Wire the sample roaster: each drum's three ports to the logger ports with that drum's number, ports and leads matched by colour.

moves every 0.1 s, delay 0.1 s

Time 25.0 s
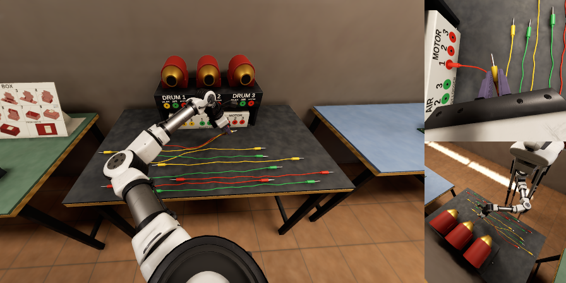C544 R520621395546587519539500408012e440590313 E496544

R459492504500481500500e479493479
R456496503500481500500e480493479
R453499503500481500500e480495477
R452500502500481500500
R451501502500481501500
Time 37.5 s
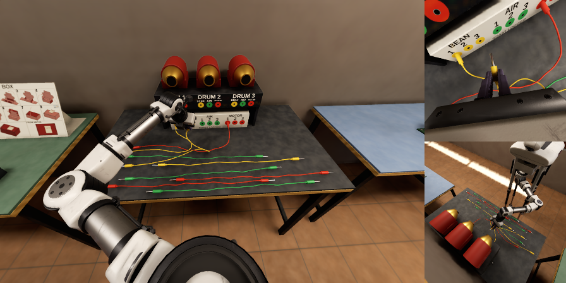C544 R468622401510587549598500480012e423586293 E496544

R480533514500483500500
R491532518500486501500
R497526519500490501500
R499515517500494500500
R499506514e508498512
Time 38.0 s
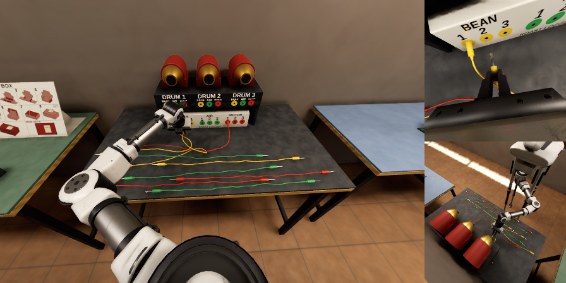C544 R460635408497587549600500505012e425590296 E496544

R500501511
R500499508
R500500505
R500500504
hold
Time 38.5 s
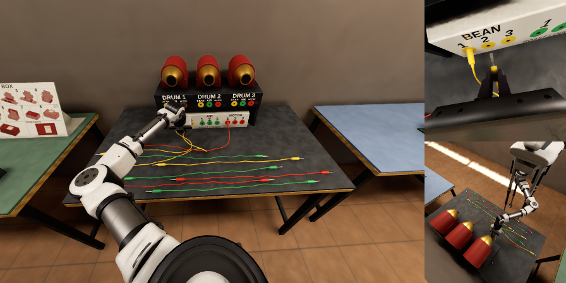C544 R460636413497587549600500506012e428590300 E496544

hold
hold
R499500504
R498500509
R499500511
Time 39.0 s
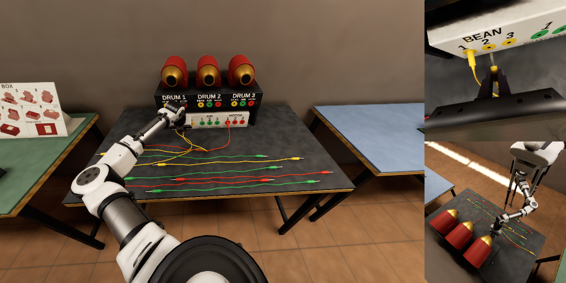C544 R460636414497587549600500506012e428590301 E496544

R499500511
R499500511
R499500512
R500500514
R500500516
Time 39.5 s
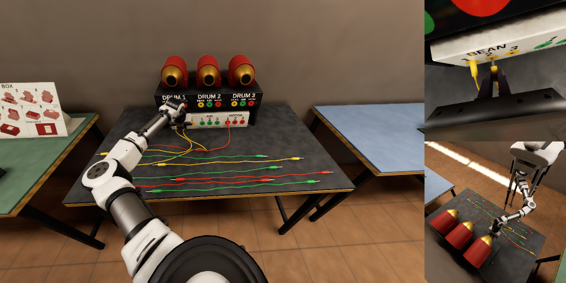C544 R459636420497587549600500506012e432590305 E496544

R500499518
R499499519
R500499515
R500499511
R500499506e498498498
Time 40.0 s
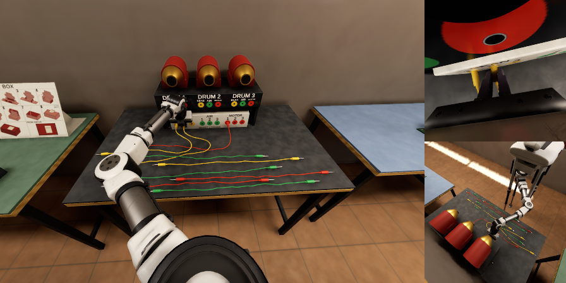C543 R459636425497589546600500506012e437590311 E496544

R500499501e494498494
R501499500
R501499500
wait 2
R501499500501500500515
hold
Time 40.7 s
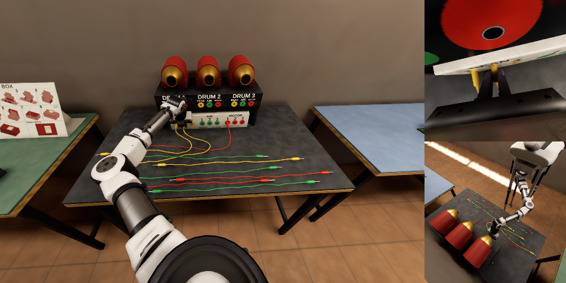C544 R459637425497587549600500506012e436589309 E496544

hold
hold
hold
R499501500
R501496496500501500500
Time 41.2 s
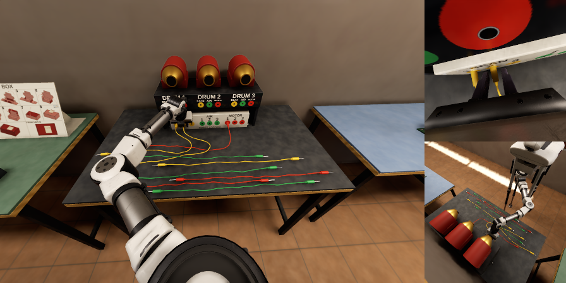C544 R459636425497587550600500506027e435589309 E496544

R504487488500503500500
R509480478500508500500
R516479470500513500500
R522482466500517500500e482496478
R526486467499519500500e485497480
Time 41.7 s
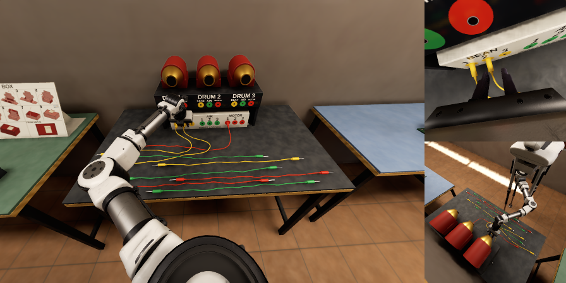C544 R463630417502587550600500496027e430588303 E496544

R530489470499520500500e489497485
R534493473499520499500
R537496476500520499500
R539498479500519499500
R541500481500519500500e503503504
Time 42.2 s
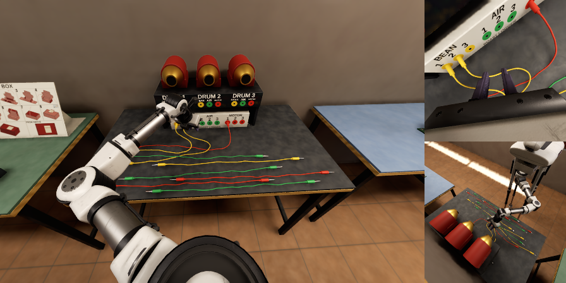C544 R479624402519587546593500462027e425587296 E496544

R543501482499519500500e505501507
R543502483499519500500e507501510
R543503483500519499500e508506510
R543503483500520499500e509506511
R542502483500520499500e511505513
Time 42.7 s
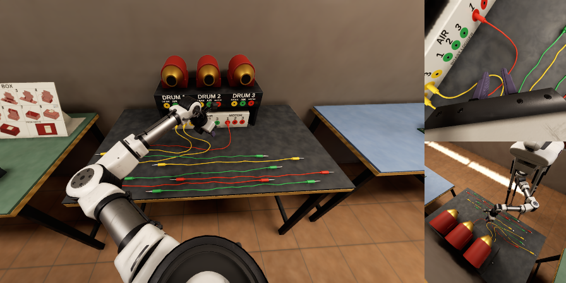C544 R501625393533587537575500434027e428589300 E496544

R543502483500519500500e513505515
R543502483500519500500e514503516
R543502483500519500500e515501517
R542502483499519500500
R541503483499519500500
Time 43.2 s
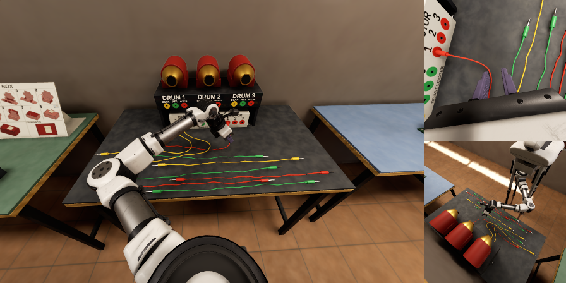C544 R523626384544587524547500412027e434591308 E496544

R541503484500519499500
R540505484500519499500e520503517
R537506485500518499500
R531509488500516500500
R523511492500513500500
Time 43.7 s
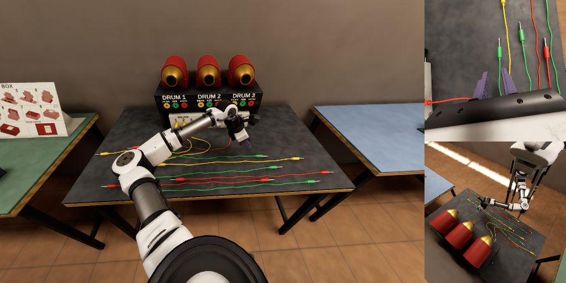C544 R544628376549587507515500401027e445593317 E496544

R514510496500509500500
R506506499
R502503499500501500500
hold
R500500500
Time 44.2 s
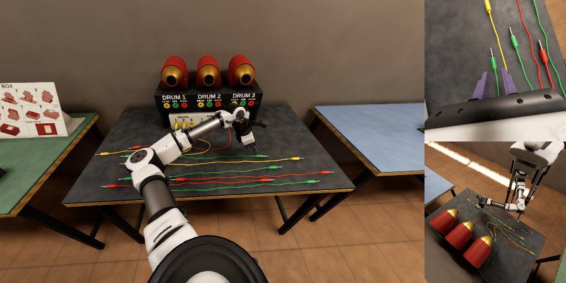C544 R551632374550587500501500400027e450596321 E496544

hold
hold
R506509501500501500500
R511518501
R515523501
R514522502e510508504
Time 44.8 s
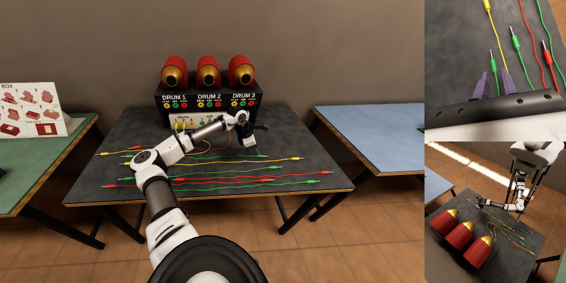C544 R554637374550587500500499400027e452598321 E496544

R512520500e508506503
R509515500
R506510500
hold
R501501500
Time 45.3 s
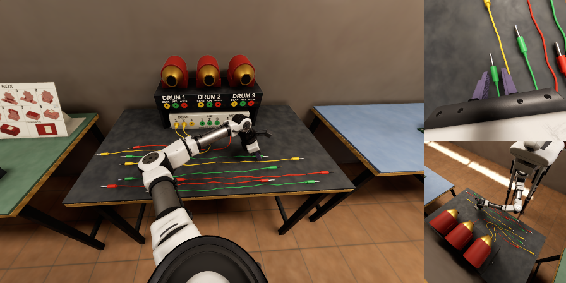C544 R559645374550587500500500400027e456601323 E496544

hold
hold
R500500500500500500473
hold
hold
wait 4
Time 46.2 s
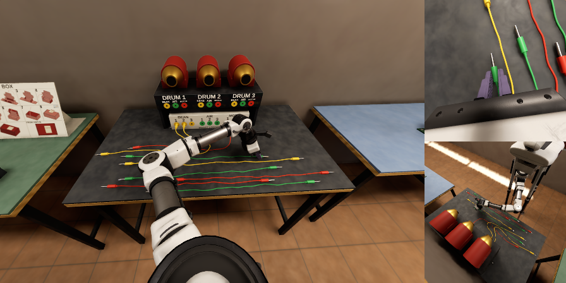C544 R559645374550587500501500400013e456602323 E496544

hold
R497494502500499500500
R493484504500497500500
R490472508500492500500
R490466512500487500500e492479500
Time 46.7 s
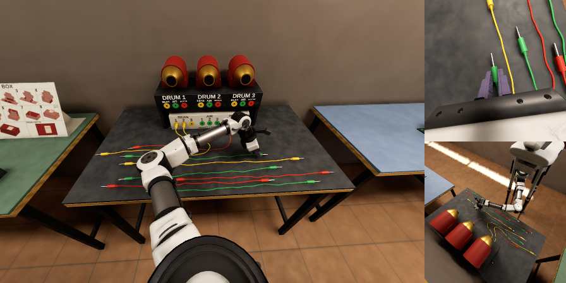C544 R558641375550587502504500400013e455600323 E496544

R491464516500483500500e493475501
R490465517500481500500
R487469517500480500500
R482475517500480501500
R478481516500481501500
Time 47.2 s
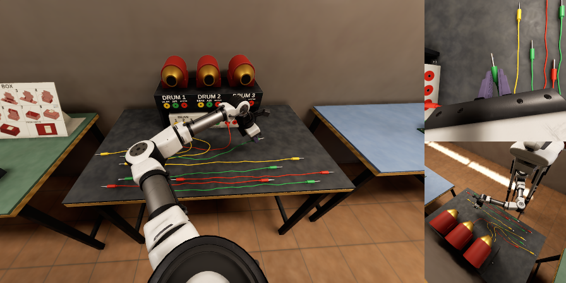C544 R552623384547587517535500406013e452589323 E496544

R474486515500481500500
R469491515500480500500e485490490
R465494514500480500500e483489488
R462497513500481501500
R460500513500481501500
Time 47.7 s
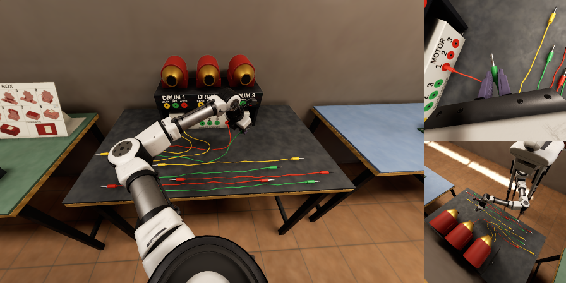C544 R536617391538587532565499424013e445583318 E496544

R460501513500480500500
R460502512500480500500e484496486
R460503512500480501500
R461503513500481501500
R464505513501481501500
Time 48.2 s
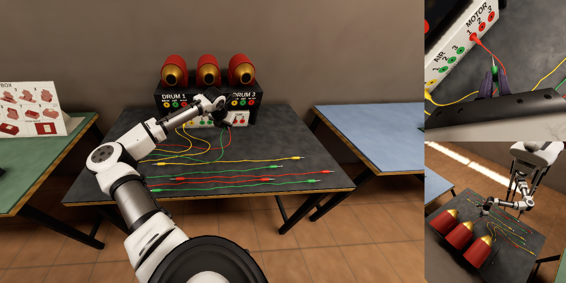C544 R515617397524587543588500452013e437580311 E496544

R467509513501480500500
R472514513500480500500e497500496
R476519513500480501500
R484524514500481501500
R491531514500482500500
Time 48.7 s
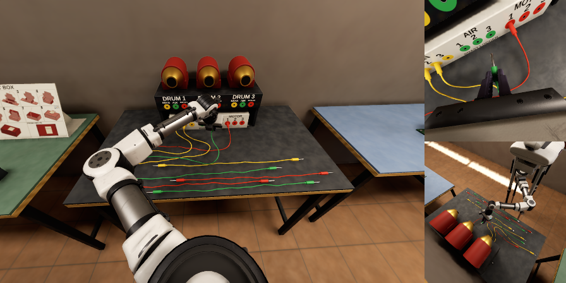C544 R500626404507587549599500485013e434583309 E496544

R496528516500485500500
R498521516500489500500
R498512516500493500500
R499505514e508498508
R500501511
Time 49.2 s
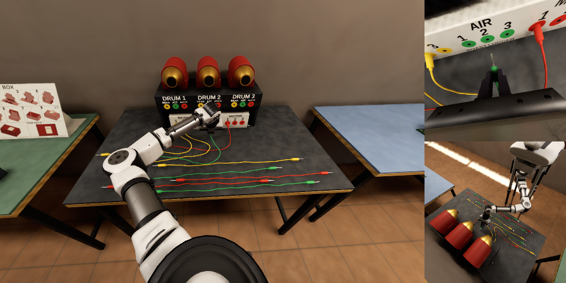C544 R498637412497587549600500506013e440589314 E496544

R499499508
R500498506
hold
hold
R500500501
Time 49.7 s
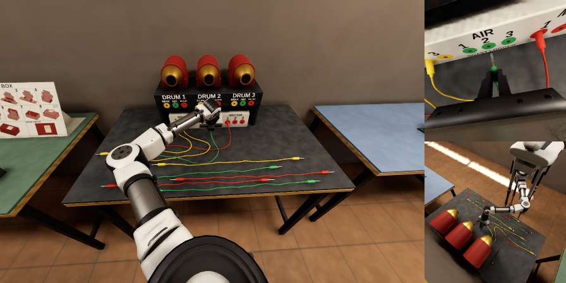C544 R498635416497587549600500506013e442586316 E496544

hold
R500500500
hold
R499501502
R499501506499500500500
R499501509
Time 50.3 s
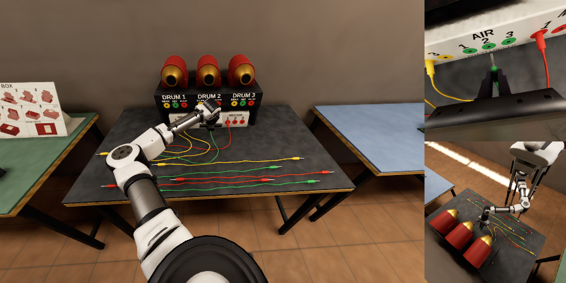C544 R497635416497587549600500506013e443586316 E496544

R498500510
R499500511
R500500511
R499500513
R499500516500500500500
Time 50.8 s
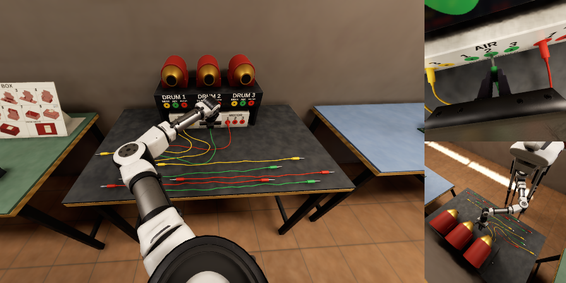C544 R497636421497587548600500506013e446587319 E496544

R499500517
R499500518e512497508
R499499517
R500499513
R500499507
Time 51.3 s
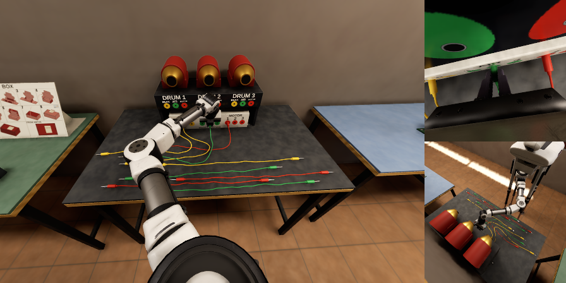C544 R496637428497588547600500507013e451587323 E496544

R500499502
R500499499
hold
hold
R500499499501500500514
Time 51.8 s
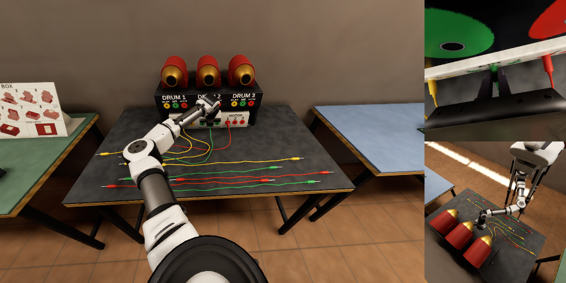C544 R496636427497588548600500506013e451587322 E496544

hold
hold
hold
hold
R500500500
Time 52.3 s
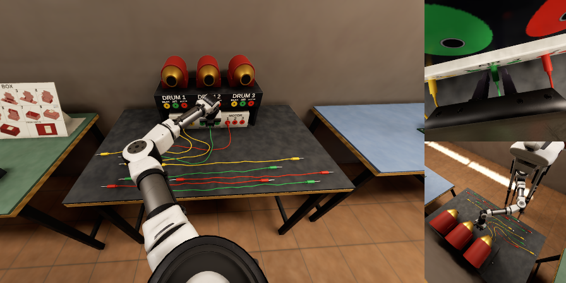C544 R496636427497587548600500506027e450587322 E496544

R500499499
R499491492500497500500
R497482482500494500500
R494479473500488500500e484486489
R492481468500484500500e485484490
R489485466500481501500
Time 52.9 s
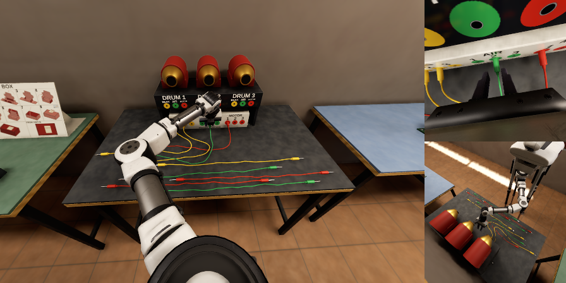C544 R495631420493587548599500515027e446584319 E496544

R487489466499480501500
R485491467499480500500
R482494468499480500500
R479497469500480501500
R477499470500480501500e488497489
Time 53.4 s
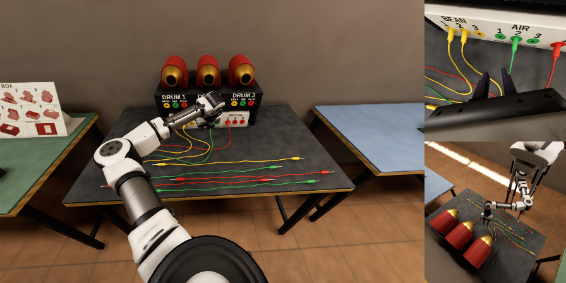C544 R489624403477587543588500548027e439579314 E496544

R475501470500480500500e488497487
R474501470499479500500
R474503471499480501500
R474501472500480501500e489491487
R473503471500480501500e488480485
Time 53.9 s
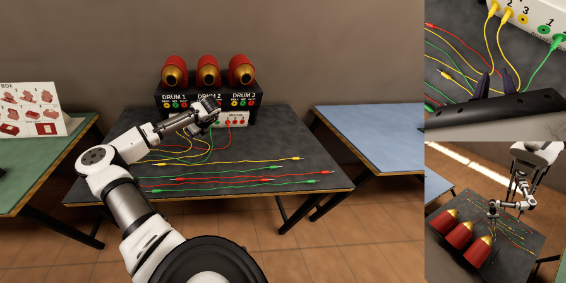C544 R476624388463587532565500576027e433579307 E496544

R472503470499480500500e489473484
R473503470499480500500e490474483
R474504471500480500500e491478483
R474503472500480501500e492479483
R474504472500480501500e494477484
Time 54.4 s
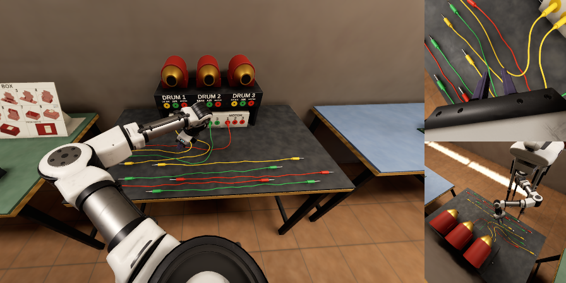C544 R462626372453587517534500594027e427568298 E496544

R476506474499481500500e494487486
R478508478499482500500e493498488
R483511485500485500500e495504493
R487511491500488500500e499497497
R493507496500493500500e502491500
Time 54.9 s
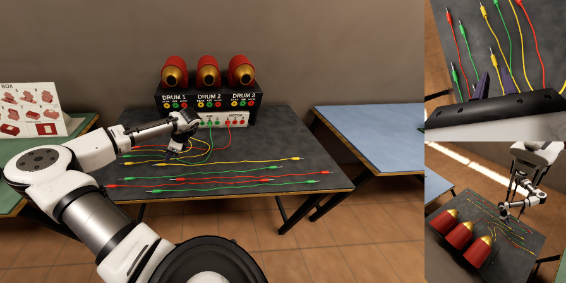C544 R450630360450587501502500600027e423563291 E496544

R497503499e503490501
R500501500500499500500
hold
hold
R496506502
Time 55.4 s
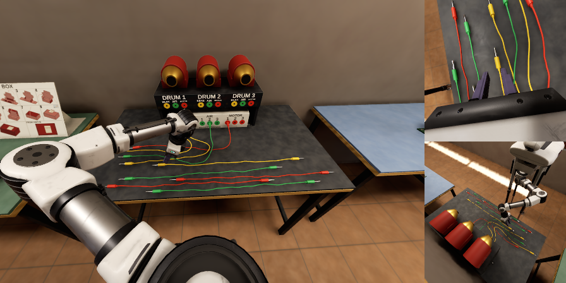C544 R448632359450587497495500600027e424560291 E496544

R492513503500499500500
R489518504
R489518504500499500500
R489517503
R490516501
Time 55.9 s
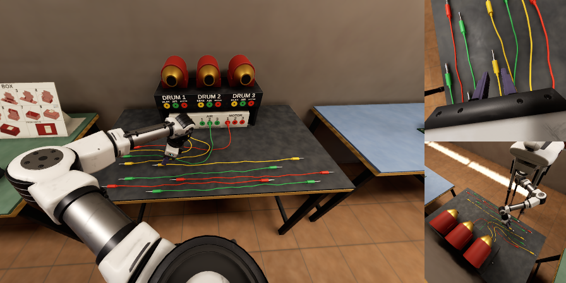C544 R445638361450587497494500600027e423564291 E496544

R492513500e499503499
R494510500500500500500
R496506500
R498504500
hold
